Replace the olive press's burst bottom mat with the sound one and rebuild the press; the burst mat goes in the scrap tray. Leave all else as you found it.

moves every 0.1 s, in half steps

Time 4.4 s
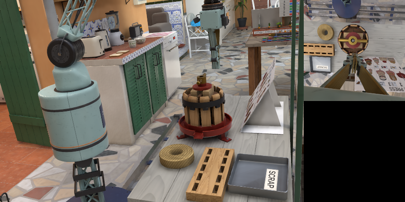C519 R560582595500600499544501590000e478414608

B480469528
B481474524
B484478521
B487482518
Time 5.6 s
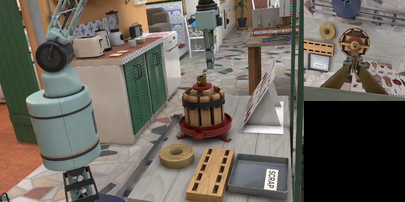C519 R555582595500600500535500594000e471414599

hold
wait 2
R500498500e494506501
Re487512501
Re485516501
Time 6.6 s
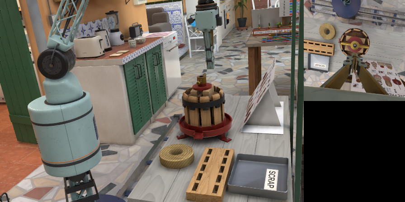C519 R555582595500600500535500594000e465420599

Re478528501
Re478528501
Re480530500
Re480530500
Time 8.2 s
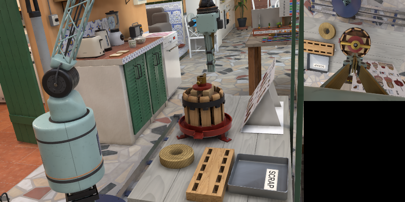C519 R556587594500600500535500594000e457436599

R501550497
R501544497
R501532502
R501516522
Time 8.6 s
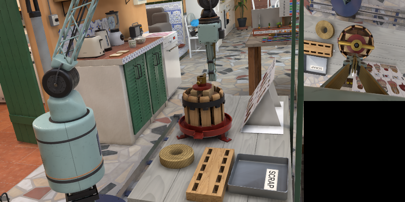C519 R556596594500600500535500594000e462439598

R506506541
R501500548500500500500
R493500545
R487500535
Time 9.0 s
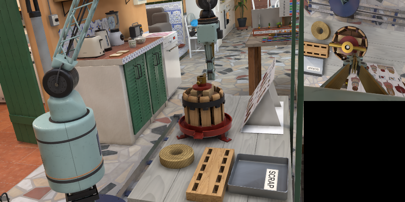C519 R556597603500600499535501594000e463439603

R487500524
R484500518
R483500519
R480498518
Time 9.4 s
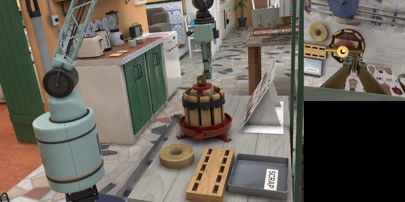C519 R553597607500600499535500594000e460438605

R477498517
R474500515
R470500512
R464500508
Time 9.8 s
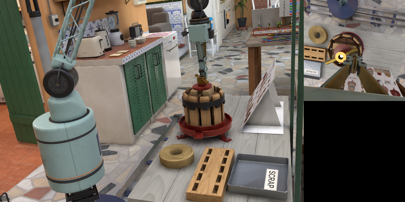C519 R547597611501600500534500594000e457436606

R454498502
R443498487
R434498467
R446498446
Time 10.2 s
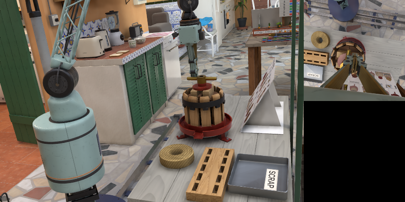C519 R535596608501600500534500594000e448432605

R466498432
R493500424
R518500425
R545502437
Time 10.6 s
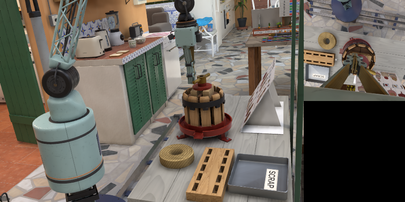C519 R533596592501600501535498594000e446431597

R562500453
R575500480
R578500506
R571500533
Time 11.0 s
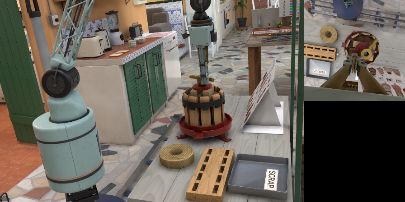C519 R548596587499600501535499594000e458437595

R558500552
R533500571
R510500577
R480500576
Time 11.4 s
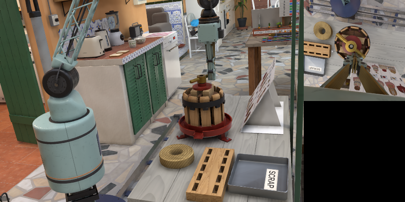C519 R556596601499600499535501594000e463439602

R457500564
R437496545
R426496521
R424498494
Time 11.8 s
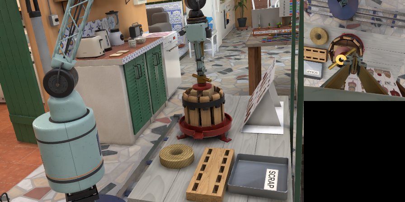C519 R543596611501600499535501594000e453434606

R430498469
R445498444
R465498430
R493500424
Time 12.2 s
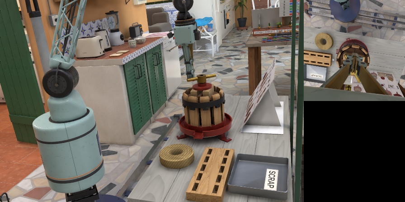C519 R531595600501600501534499594000e444430601

R513500428
R515502456
R506502484
hold
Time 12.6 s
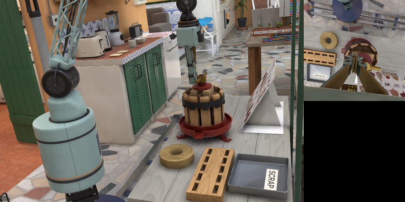C519 R533595590500600502535499594000e446431596

hold
R501498502
hold
R501498502
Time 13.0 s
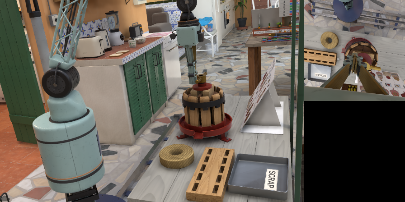C519 R533595590500600500535500594000e446431597

hold
R501500502
hold
hold
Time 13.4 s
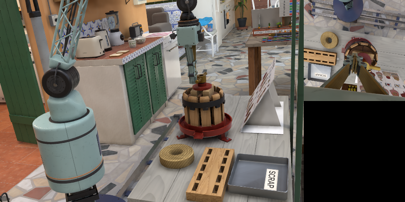C519 R533595591500600500535500594000e446431597

hold
R529498482
R560498468
R578500477
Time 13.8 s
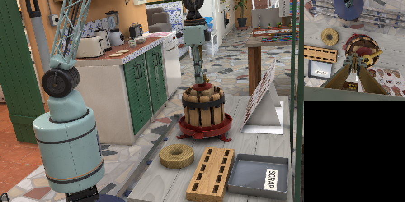C519 R542595586499600500535500594000e451433596

R577500504
R572502530
R558502552
R533502571
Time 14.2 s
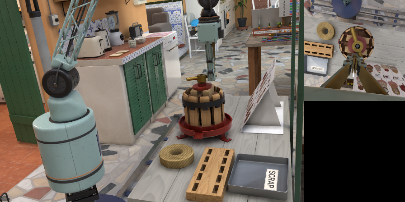C519 R556595595498600500535501594000e462439598

R508500578
R479498574
R456498562
R436498543
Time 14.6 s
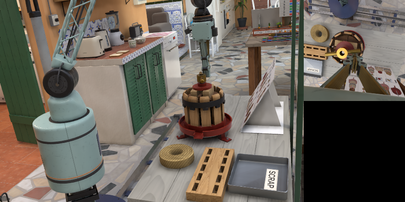C519 R550594609500600499535501594000e459437605

R426498521
R424498494
R430498469
R446498446
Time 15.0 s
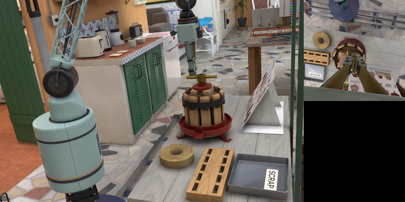C519 R534594606501600500534500594000e446431605

R466498432
R493500424
R518500425
R544500438
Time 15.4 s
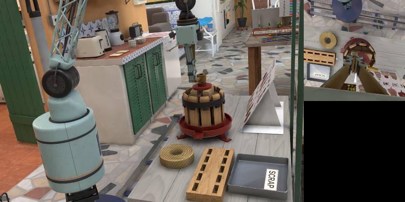C519 R534594590501600501535498594000e445430597

R563500455
R575500480
R579500503
R573500532
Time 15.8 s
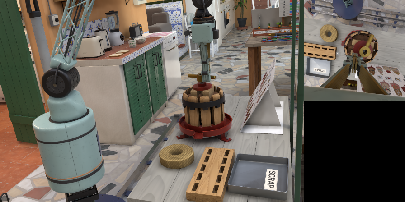C519 R550593588498600501535500594000e457436595

R559502554
R531500571
R510500577
R480498576
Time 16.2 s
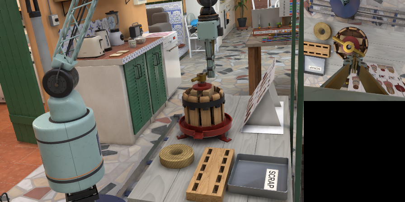C519 R555594603499600499535501594000e462439602

R458500566
R437496545
R426498521
R421498493
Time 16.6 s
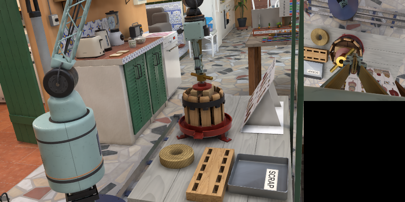C519 R541593611501600499534501594000e452434606

R428498470
R446498446
R466498432
R495500423
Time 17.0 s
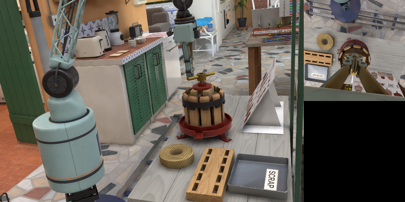C519 R531593598501600501535499594000e442429601

R519500423
R544500438
R563500455
R575500480
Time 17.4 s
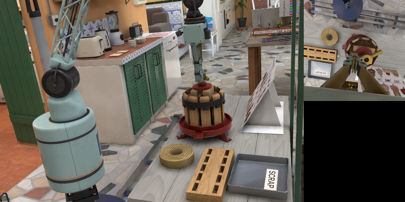C519 R542593586499600502535499594000e449433595

R576500502
R559500517
R538502520
R520500519
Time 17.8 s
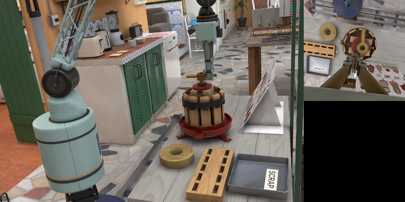C519 R553593589499600500535500594000e459438596

R517500518
R510500511
hold
hold
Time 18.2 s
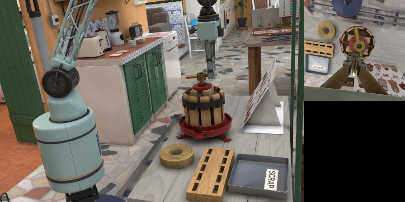C519 R555593591500600500535500594000e460438597

hold
hold
R499500498
R499502498
hold
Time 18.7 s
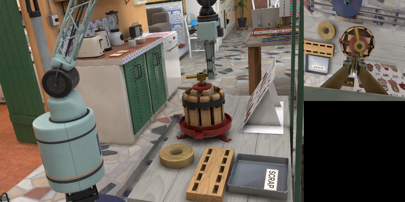C519 R554593591500600500535500594000e460438597

R500500500
hold
hold
R500478500
R498456501500500500540
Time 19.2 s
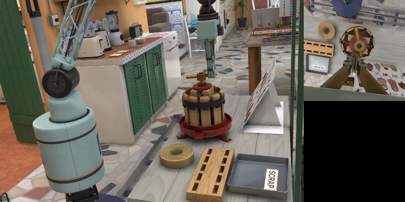C519 R554590591500600500535500594000e459437597

R490454507500502500540
R484470512500504500540
R468482522501508502540
R456488529501512502540
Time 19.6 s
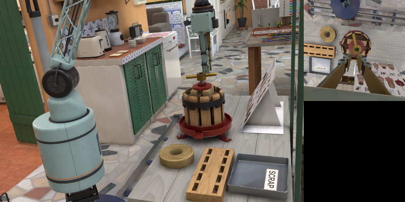C519 R549583594500600500539500592031e452434599

R461494529500512500535
R468496522500508500500
R485500509501504502500
hold
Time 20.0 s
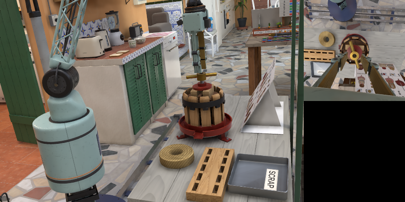C519 R543583598501600500544500590058e445431601

R503500501
hold
hold
hold
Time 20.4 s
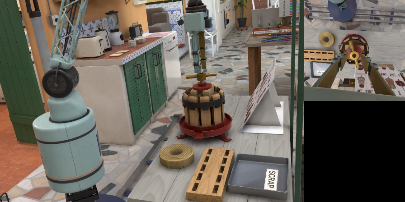C519 R544583598500600500544500590058e446431601

R498520501500496500500
R498540501500492500500
R500546500
R499536498
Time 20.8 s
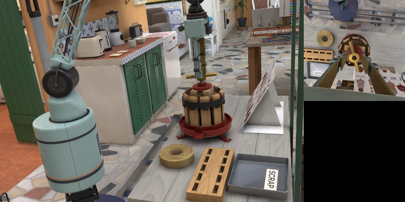C519 R543590598500600500541500591058e450433600

R500520500500500500500
hold
hold
R500500500500500500470
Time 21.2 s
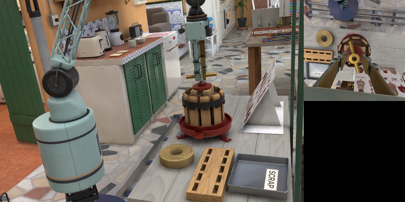C519 R543592598500600500541500591058e452433600

R500500500
hold
hold
hold
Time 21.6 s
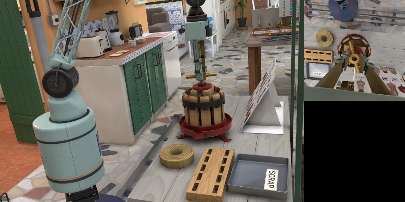C519 R543592598499600500541500591038e452434600

hold
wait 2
R500500500500466500500
R500500500500432500500
R500500500500424500500
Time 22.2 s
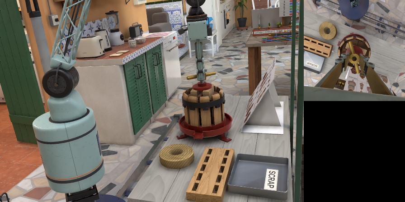C519 R543592598499600500508500600038e452434600

R500500500500424500500
R500500500500424500500
R501500502500424500500
R501500502500424500500
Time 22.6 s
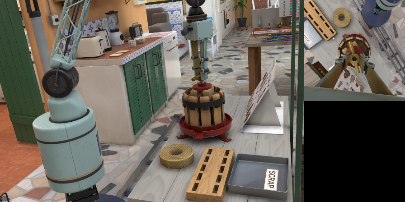C519 R543592598500600500450500587038e451433600

R501500502502424499500
R499500503502422499500
R499500503500422500500
R499500503500430500500
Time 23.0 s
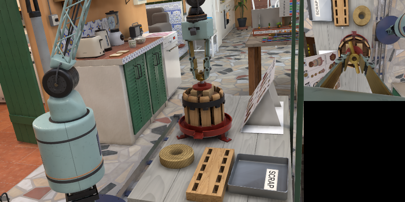C519 R544592598500600499410500544038e451433600

R499500503500456500500
hold
hold
hold
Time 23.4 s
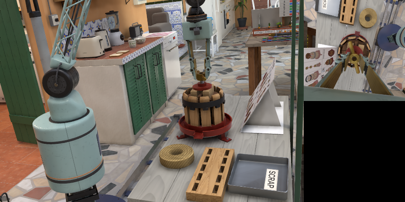C519 R544592598500600499405500532038e451433601

R501482502
R505468496
R520466471501500502500
R538480445503498501500
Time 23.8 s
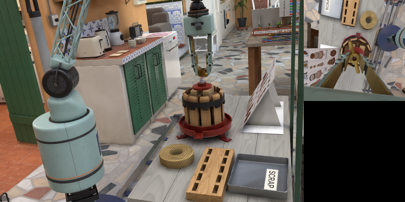C519 R547586594500600500405500531038e450433600

R556502421503496501500
R565520408499496498500
R566540405496496497500
R561552409496496497500
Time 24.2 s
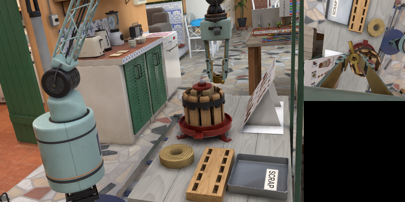C519 R560592574498600502404497528038e463440590

R556568416496496495500
R551580425496496495500
R546588432
R541596441496498495500
